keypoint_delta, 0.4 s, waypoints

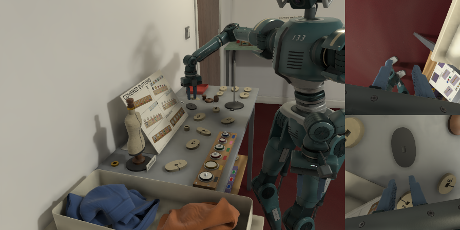R 67 577 1542, 0 100 0, 93 0 36, 26. L 347 559 655, 1 100 0, -92 0 38, 40. Base. Camera 661, -3 40 91, 100 8 0

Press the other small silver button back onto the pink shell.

R449517622499500503501500498 L500500500 B500500500
